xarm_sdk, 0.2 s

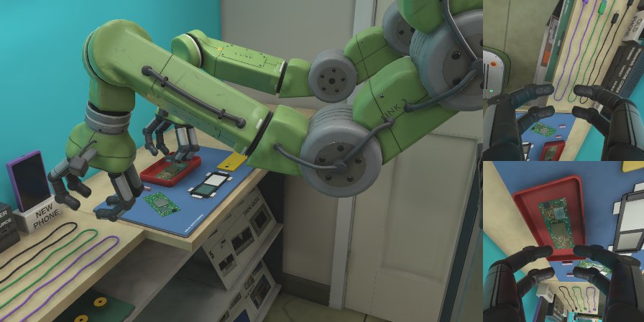R 565 -25 905, 18 29 -94, -97 21 -12, 27, tips 19 -22 131, 18 21 131, -18 21 131, -18 -22 131. L 475 293 977, 32 8 -95, 90 28 32, 25, tips 18 21 131, 18 -21 131, -18 -20 131, -18 21 131. Camera 13 702 1325, 40 -81 -43, -90 -43 -2
right.set_servo_cartesian([565.1, -25.2, 905.4, -172.7, 18.5, -99.8])
right.set_gripper_position(180)
right.move_thumb(18.5, -21.5, 131.0)
right.move_index(18.4, 21.3, 130.7)
right.move_middle(-18.4, 21.1, 130.7)
right.move_ring(-18.4, -21.5, 130.5)
left.set_servo_cartesian([474.9, 292.8, 977.2, 161.0, 1.1, 106.8])
left.set_gripper_position(171)
left.move_thumb(18.4, 20.7, 130.7)
left.move_index(18.4, -20.7, 130.8)
left.move_middle(-18.4, -20.4, 130.7)
left.move_ring(-18.4, 20.9, 130.8)

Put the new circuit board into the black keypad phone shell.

right.set_servo_cartesian([565.6, -25.3, 904.7, -172.8, 18.5, -99.7])
right.set_gripper_position(182)
right.move_index(18.4, 21.5, 130.9)
right.move_middle(-18.4, 21.1, 131.0)
right.move_ring(-18.4, -21.1, 130.8)
left.set_servo_cartesian([475.7, 292.7, 976.7, 161.1, 1.1, 106.8])
left.move_index(18.4, -20.8, 130.8)
left.move_middle(-18.4, -20.4, 130.6)
left.move_ring(-18.4, 21.0, 131.2)
